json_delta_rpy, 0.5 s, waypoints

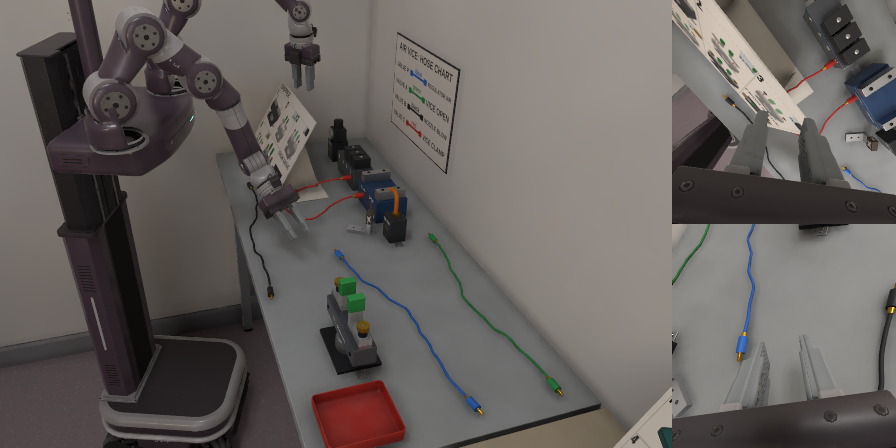R 465 -118 92, 59 -46 -66, -71 -69 -16, 33. L 437 291 356, 3 10 -99, 89 -45 -2, 33. Base. Camera 632 -1367 897, -5 85 -53, 100 6 2

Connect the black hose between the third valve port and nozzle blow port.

{"right": {"position": {"x": -48.7, "y": -110.8, "z": -9.3}, "rotation": {"roll": -6.9, "pitch": 2.6, "yaw": -25.8}}, "left": {"position": {"x": -132.0, "y": -22.3, "z": -31.9}, "rotation": {"roll": -0.3, "pitch": -0.7, "yaw": 41.8}}, "base": {"forward": -0.1, "left": 0.0, "turn_left": 0.0}}
